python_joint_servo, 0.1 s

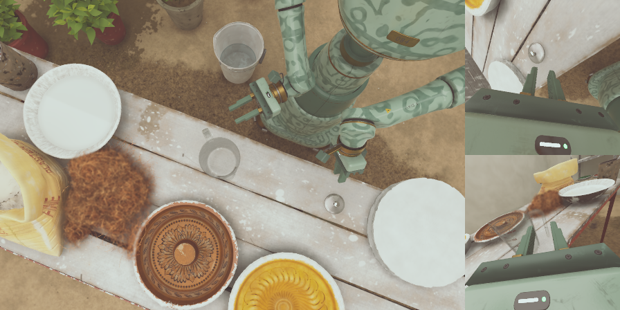R joints -4 10 -40 65 66 94 99, 351 -285 133, 74 -66 -9, -67 -74 -4, 32. L joints 15 0 -52 71 3 -92 25, 404 71 104, 48 30 -83, -70 -43 -56, 22. Torso joints 531. Camera 546 -216 890, -10 -4 -99, -36 93 0
right.servo_j([-0.067, 0.182, -0.707, 1.141, 1.149, 1.646, 1.727])
right.gripper.move(0.032)
left.servo_j([0.260, -0.005, -0.906, 1.240, 0.057, -1.602, 0.444])
left.gripper.move(0.022)
torso.move(0.531)

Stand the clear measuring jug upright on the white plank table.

finish()
